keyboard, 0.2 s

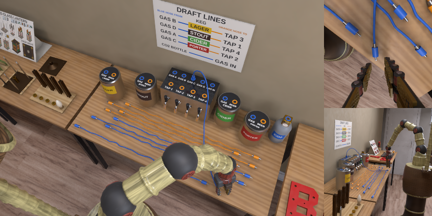R 232 1395 357, 5 99 -14, 95 -1 31, 32. Base. Camera 2242, -5 85 53, 100 6 0

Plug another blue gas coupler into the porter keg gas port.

> a9 f16 w13 q1
